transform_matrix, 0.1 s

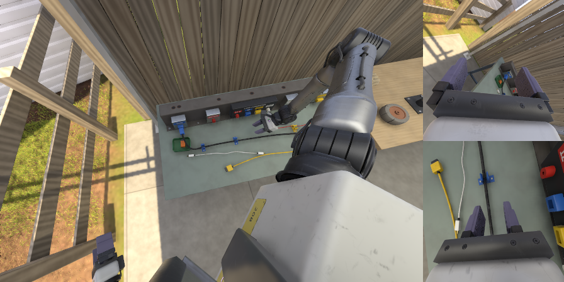R 166 -499 96, 52 47 -71, 67 -74 0, 38. L 412 276 280, 88 -41 -24, -14 -70 70, 94. Base. Head -57 69. Camera 190 -47 839, 20 -30 -93, -84 -54 0
right matrix: 0.526 0.670 0.524 0.166 0.473 -0.742 0.475 -0.499 0.707 -0.002 -0.707 0.096; gripper: 0.038
left matrix: 0.451 -0.136 0.882 0.412 0.583 -0.704 -0.406 0.276 0.676 0.697 -0.238 0.280; gripper: 0.094
base: 0.000 0.000 0.000
head: -0.999 1.200

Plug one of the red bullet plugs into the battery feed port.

right matrix: 0.533 0.651 0.541 0.131 0.456 -0.759 0.464 -0.541 0.713 0.000 -0.701 0.095
head: -0.996 1.200
